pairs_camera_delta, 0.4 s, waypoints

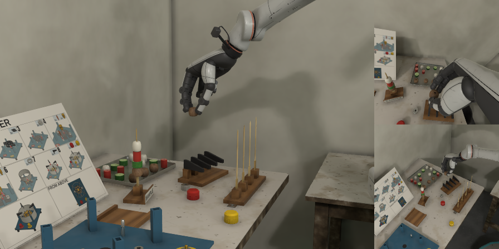R 21 -51 1557, -22 97 -5, -66 -11 75, 21, tips 21 45 176, 34 86 178, 9 87 178, -14 58 87, -30 57 79. Base. Camera 522, 0 -98 -21

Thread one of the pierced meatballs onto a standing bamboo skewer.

position x=+28 y=-27 z=-42 rotation rx=-0.9 ry=+17.0 rz=+1.3 grip=-15 thumb thumb_x=+1 thumb_y=+3 thumb_z=+0 index index_x=-1 index_y=-1 index_z=+0 middle middle_x=+0 middle_y=-1 middle_z=-1 ring ring_x=+0 ring_y=+0 ring_z=+0 little little_x=+0 little_y=+0 little_z=-1 | base forward=+0 left=+0 turn_left=+0.0
